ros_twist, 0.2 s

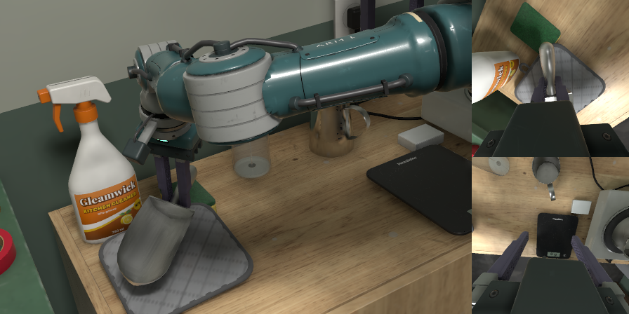R 348 23 239, 0 0 -100, 0 -100 0, 80. L 365 409 88, 16 -1 -99, -72 -68 -11, 16. Camera -357 645 593, 78 -37 -51, -47 -88 -9

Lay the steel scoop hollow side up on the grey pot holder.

right_twist: {linear: {x: 0.000, y: 0.000, z: 0.000}, angular: {x: 0.00, y: 0.00, z: 0.00}}
right_gripper: {position: 0.080}
left_twist: {linear: {x: 0.000, y: 0.001, z: -0.081}, angular: {x: 0.00, y: 0.00, z: 0.00}}
left_gripper: {position: 0.000}
